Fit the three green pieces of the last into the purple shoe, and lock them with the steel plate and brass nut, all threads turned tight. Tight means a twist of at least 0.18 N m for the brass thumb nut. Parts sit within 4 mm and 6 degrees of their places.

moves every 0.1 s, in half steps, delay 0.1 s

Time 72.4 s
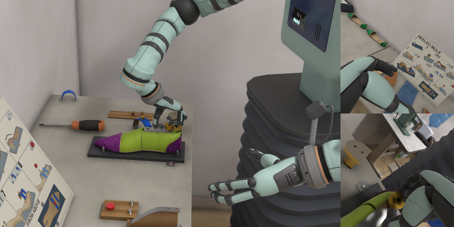C529 R509675547500600499595500532019t513517591i514562592m505536562e517604596 L533618414442536573567469568081t513510603i518411604m503411605e642621413

R503498501503440501500i500495500
R503496501502468499500i501495500
R501498502500490500500t500500499i501494500
R501498502i501497499
R501496502500504500500t500503498i501495497m500500498
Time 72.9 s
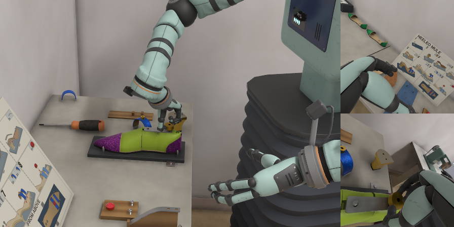C529 R509675547500600500570500572013t514521591i514557592m505536562e515603591 L533618414442536573567469568081t513510603i518411604m503411605e642621413

R501498502500528500500t500507498i501494496m500500497
R500498500500554500500
R500496500500578500500t501508498i501491497m500500497
R500496500500596500500m500500497
R501498502498602501500
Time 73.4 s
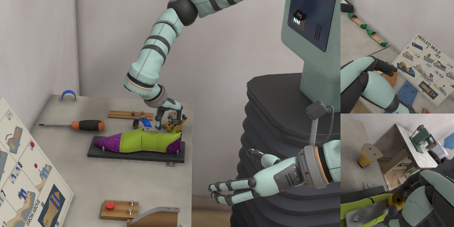C529 R509675547500600500592500540012t514521590i515556592m505536559e516603594 L533618414442536573567469568081t513510603i518411604m503411605e642621413

R501498502498604501500m500500497
R500496500500604500500
R499498503500604500500
R499498503498604501500m500500498
R499498503498602501500
